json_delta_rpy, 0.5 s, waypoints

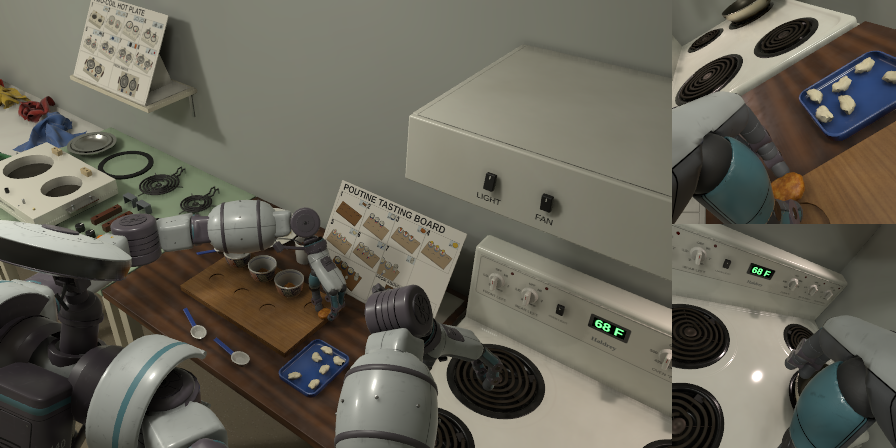R 341 -639 327, -1 0 -100, 63 -78 0, 119, tips 21 -14 152, 30 130 154, 6 130 155. L 700 -215 39, -11 4 -99, 33 94 0, 14, tips 21 -34 153, 23 -81 154, 9 -54 86. Camera -456 -780 1248, 74 34 -58, 41 -91 -1

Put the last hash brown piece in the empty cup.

{"right": {"position": {"x": 0.1, "y": 0.1, "z": 0.0}, "thumb": {"thumb_x": 0.0, "thumb_y": 0.1, "thumb_z": 0.0}}, "left": {"position": {"x": 0.1, "y": -0.5, "z": 2.7}, "grip": 0.00, "thumb": {"thumb_x": 0.2, "thumb_y": -3.9, "thumb_z": -0.7}, "index": {"index_x": 0.8, "index_y": 3.9, "index_z": -0.4}, "middle": {"middle_x": 0.0, "middle_y": 0.0, "middle_z": -0.3}}}
